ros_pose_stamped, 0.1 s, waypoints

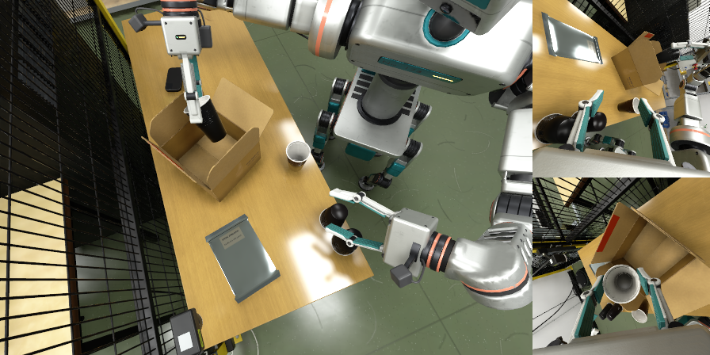R 618 -453 260, 48 19 -86, -72 -48 -50, 68. L 697 -76 179, -16 -85 -50, -69 -27 67, 76. Camera 881 -150 721, -34 -18 -92, -41 91 -3
right_pose: {position: {x: 0.6183, y: -0.4535, z: 0.2605}, orientation: {x: -0.844, y: 0.466, z: -0.171, w: 0.204}}
right_gripper: {position: 0.0680}
left_pose: {position: {x: 0.6968, y: -0.0761, z: 0.1789}, orientation: {x: 0.787, y: -0.363, z: 0.123, w: 0.484}}
left_gripper: {position: 0.0760}

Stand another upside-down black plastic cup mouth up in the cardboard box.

right_pose: {position: {x: 0.6451, y: -0.4731, z: 0.2190}, orientation: {x: -0.891, y: 0.403, z: -0.196, w: 0.075}}
right_gripper: {position: 0.0679}
left_pose: {position: {x: 0.7098, y: -0.0362, z: 0.1621}, orientation: {x: 0.722, y: -0.503, z: 0.181, w: 0.440}}
